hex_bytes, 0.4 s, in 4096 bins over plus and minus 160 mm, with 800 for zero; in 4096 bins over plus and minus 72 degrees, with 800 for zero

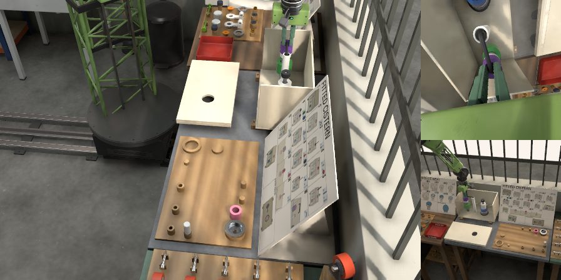R 233 842 1266, 1 100 0, -99 1 13, 13. Base. Camera 1819, -1 71 70, 100 2 0

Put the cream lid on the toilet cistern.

81E82B6B37FD7FF7F27CA800800800
